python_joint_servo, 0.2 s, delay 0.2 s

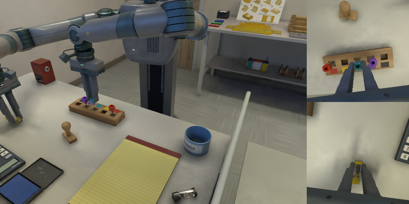R joints 80 48 -73 84 86 -96 -50, 671 -360 31, -1 7 -100, 100 -9 -1, 21. L joints 107 3 -102 99 103 -78 85, 514 -98 84, 4 2 -100, -14 -99 -3, 21. Torso joints 529. Base. Camera 1122 355 531, -80 -25 -54, -30 95 1
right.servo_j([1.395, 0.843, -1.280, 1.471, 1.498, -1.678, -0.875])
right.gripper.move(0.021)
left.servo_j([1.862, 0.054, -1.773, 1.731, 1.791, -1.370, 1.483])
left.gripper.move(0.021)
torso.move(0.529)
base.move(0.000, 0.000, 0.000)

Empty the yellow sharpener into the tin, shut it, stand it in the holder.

right.servo_j([1.429, 0.728, -1.253, 1.483, 1.669, -1.761, -0.437])
right.gripper.move(0.000)
left.servo_j([1.831, 0.073, -1.773, 1.725, 1.788, -1.350, 1.460])
left.gripper.move(0.000)
